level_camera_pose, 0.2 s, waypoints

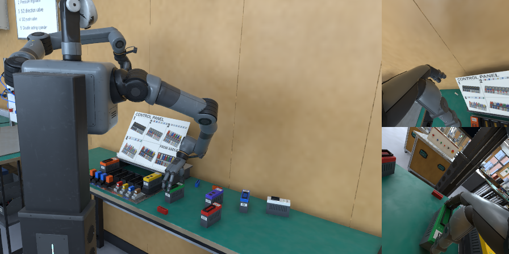R -49 623 1318, -1 100 -3, -66 -3 -75, 96, tips 16 -11 122, 29 103 125, 6 102 125, -13 40 60. L -343 143 1612, 0 100 0, -4 0 -100, 96, tips 17 13 122, 29 -106 123, 6 -107 125, -18 -107 121. Base. Camera 694, 1 24 97, 100 -4 0
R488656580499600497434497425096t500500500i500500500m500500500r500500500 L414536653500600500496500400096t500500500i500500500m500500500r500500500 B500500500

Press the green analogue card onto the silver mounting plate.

R488653580499600497434497425081t502539504i499479504m500478499r500501497
